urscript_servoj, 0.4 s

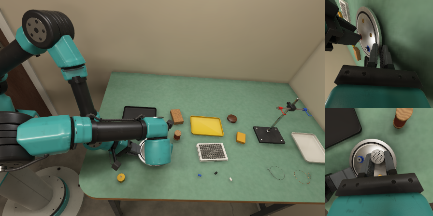R joints -16 65 56 17 51 -75, 797 36 48, 9 57 -82, 99 -17 -1, 28. L joints -13 52 116 -144 48 58, 695 24 23, 80 7 -59, -59 -6 -81, 10. Camera 758 -342 708, 5 67 -74, 100 3 9
servoj([-0.2754, 1.1302, 0.9714, 0.2896, 0.8975, -1.3039]) # right
rq_move(178) # right
servoj([-0.2261, 0.9103, 2.0270, -2.5048, 0.8397, 1.0159]) # left
rq_move(227) # left

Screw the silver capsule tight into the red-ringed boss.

servoj([-0.2737, 1.1322, 0.9761, 0.2914, 0.8899, -1.3083]) # right
rq_move(204) # right
servoj([-0.2240, 0.9142, 2.0246, -2.5044, 0.8342, 1.0161]) # left
rq_move(235) # left
